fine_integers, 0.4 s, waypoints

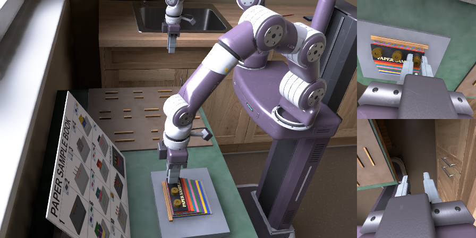R 344 -418 942, 0 1 -100, 0 -100 -1, 32. L 460 302 880, 1 0 -100, 0 -100 0, 18. Base. Camera 623 941 1555, -20 -79 -59, -98 19 8
34434,-41776,94153,-31353,24,48,3154,46047,30240,88018,-31394,71,-103,1775,0,0,0

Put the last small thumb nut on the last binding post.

34436,-41778,94152,-31347,24,52,3154,46106,30277,87214,-31391,73,-125,0,19,-3,0
